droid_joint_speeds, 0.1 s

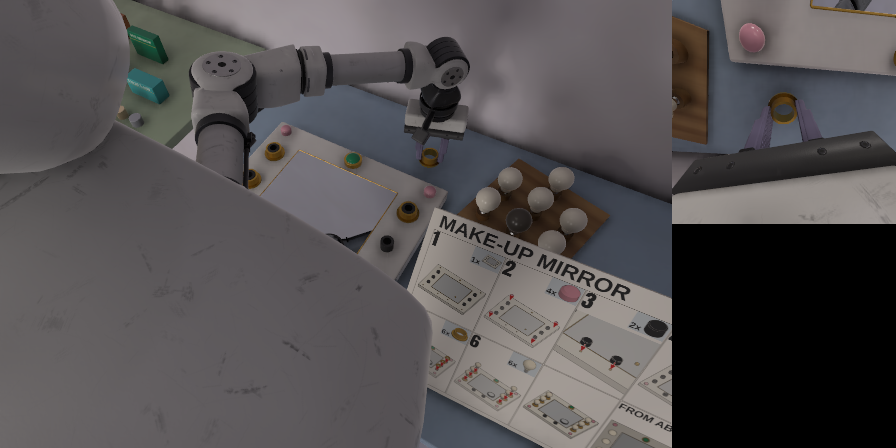R joints -45 89 99 90 92 80 117, 796 5 53, 1 0 -100, -30 95 0, 33. Torso joints 671. Base. Camera 164 -209 787, 44 33 -83, 53 -85 -6

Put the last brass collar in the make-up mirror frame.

[-0.36, 0.18, -0.11, 0.75, -0.13, 0.13, -0.10, 1.00, 0.000, 0.000, 0.000, 0.00]
